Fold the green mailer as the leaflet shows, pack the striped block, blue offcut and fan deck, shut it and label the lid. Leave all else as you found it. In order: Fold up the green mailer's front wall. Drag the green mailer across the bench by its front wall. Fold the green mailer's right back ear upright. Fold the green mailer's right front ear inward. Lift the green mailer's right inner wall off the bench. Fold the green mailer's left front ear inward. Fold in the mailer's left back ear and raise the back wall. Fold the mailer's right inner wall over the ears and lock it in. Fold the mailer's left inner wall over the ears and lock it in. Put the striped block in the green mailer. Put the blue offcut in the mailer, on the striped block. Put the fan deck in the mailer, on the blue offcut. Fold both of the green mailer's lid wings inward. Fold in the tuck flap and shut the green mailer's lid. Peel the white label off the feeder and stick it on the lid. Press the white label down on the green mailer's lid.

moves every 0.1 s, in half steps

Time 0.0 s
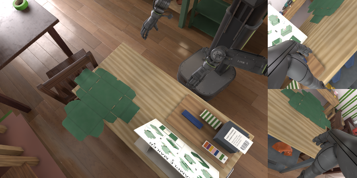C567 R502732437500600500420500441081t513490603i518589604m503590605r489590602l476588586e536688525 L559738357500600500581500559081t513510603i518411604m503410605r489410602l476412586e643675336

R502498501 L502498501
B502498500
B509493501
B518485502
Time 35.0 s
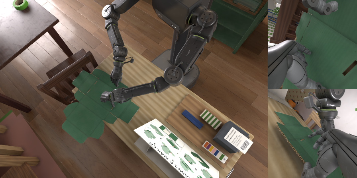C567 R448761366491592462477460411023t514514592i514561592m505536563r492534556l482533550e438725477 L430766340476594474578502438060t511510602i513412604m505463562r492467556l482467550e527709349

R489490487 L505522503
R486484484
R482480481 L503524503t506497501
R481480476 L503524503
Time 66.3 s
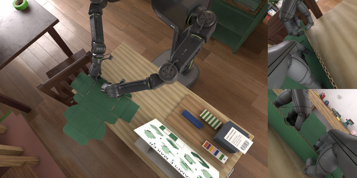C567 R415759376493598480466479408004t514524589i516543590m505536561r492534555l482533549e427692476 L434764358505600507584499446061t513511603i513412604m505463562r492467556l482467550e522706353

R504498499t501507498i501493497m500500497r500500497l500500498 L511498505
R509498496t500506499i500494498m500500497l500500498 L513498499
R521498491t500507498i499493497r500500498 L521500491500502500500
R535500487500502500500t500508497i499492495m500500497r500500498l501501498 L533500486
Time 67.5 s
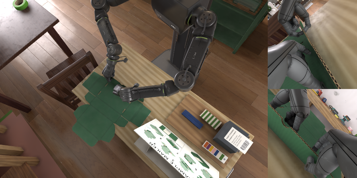C567 R437759373490598481454479414000t514528590i516540591m505537553r492534548l482535543e429699471 L455764354505600506576500435061t513511603i513412604m505463562r492467556l482467550e541706341

R574502524500520500500 L560500514501520498500
R570500525500518500500i502492494m500500499r500501499 L556498517502518499500
R561502527502514501500e509514482 L549498519502516501500
R553502527502512501500e506508485 L542498520500514500500
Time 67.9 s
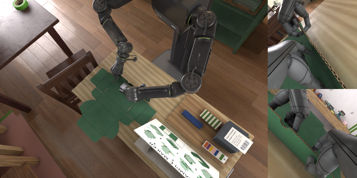C567 R449759377488598482445479419000t514528590i516540591m505538553r492535547l482535543e431703469 L464764356506600506568500427061t513511603i513412604m505463562r492467556l482467550e548707338

R541502523502508501500 L535500518500510500500
R534500521500506500500 L529500516501508498500
R523500516500504500500 L519500513
R514500510
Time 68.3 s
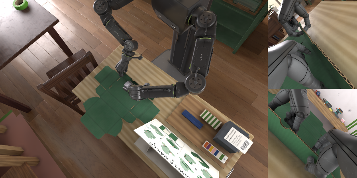C567 R455759381487598483441479422000t514528590i517540590m505538552r492535547l482535543e431704467 L469764359507600506564500423061t513511603i513412604m505463562r492467556l482467550e552707337

R507500506 L505498505
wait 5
L499500502
hold
hold
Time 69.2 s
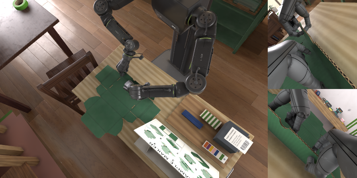C567 R456759381487598483441479422000t514528590i517540590m505538552r492535547l482535543e432704467 L470764359507600506564500423061t513511603i513412604m505463562r492467556l482467550e552707337

hold
Rt500506498i501495497
Rt500501499i500499499
Rt500499500i500501500
Rt501498500
R499500502t500498500i499502501
Rt500497500i499503501
Rt500494500i499509501m500500502r500500501l500500501
Rt499490501i498516500m500499506l500499503
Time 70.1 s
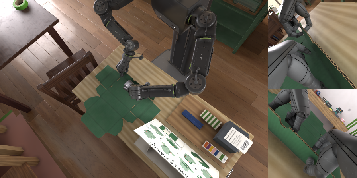C567 R456759381487598483441479422004t514524590i516543591m505538552r492535547l482535543e432704467 L470765359507600506564500423061t513511603i513412604m505463562r492467556l482467550e552707337

Rt499490500i498516500m500499505r500499505
Rt499495500m500498506r500499504l500498504
Rt500501500m500500505l500499503
Rt501503500r500500502l500500502
